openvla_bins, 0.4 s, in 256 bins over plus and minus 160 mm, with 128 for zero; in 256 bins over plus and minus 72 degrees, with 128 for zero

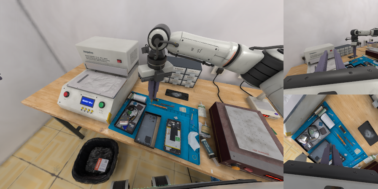R 53 6 473, 0 69 72, 94 -23 23, 9. L -370 -49 230, 62 -57 54, 79 44 -43, 24. Base. Head -5 46. Camera 484, 0 -70 -72

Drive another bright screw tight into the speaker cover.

137 155 105 128 67 65 0 128 128 128 128 128 128 48 128 128 128 128 128
